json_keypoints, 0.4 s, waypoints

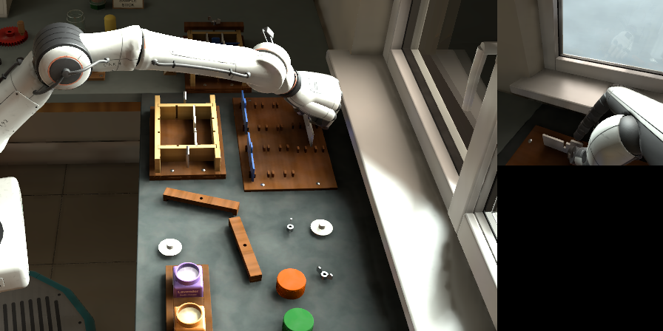R 881 114 58, 10 47 -88, 98 -20 0, 3, tips 22 49 177, 23 85 178, 9 62 105, -14 57 94, -30 56 84. Base. Camera 273 -1226 1131, 25 72 -65, 96 -28 5
{"arm": {"points": [869.7, 57.8, 163.3, 870.0, 116.7, 58.1, 892.7, 112.2, 58.2], "thumb": [21.6, 48.8, 176.7], "index": [22.8, 84.5, 178.1], "middle": [9.1, 62.1, 105.0], "ring": [-13.8, 56.6, 93.7], "little": [-30.3, 55.8, 84.4]}, "base": [0.0, 0.0, 0.000]}

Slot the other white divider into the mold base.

{"arm": {"points": [869.7, 57.9, 163.3, 871.5, 116.4, 58.1, 891.1, 112.5, 58.2], "thumb": [21.6, 53.8, 176.7], "index": [22.8, 79.5, 178.1], "middle": [9.1, 62.1, 105.2], "ring": [-13.8, 56.7, 93.8], "little": [-29.7, 55.2, 83.9]}, "base": [0.2, 0.0, 0.000]}
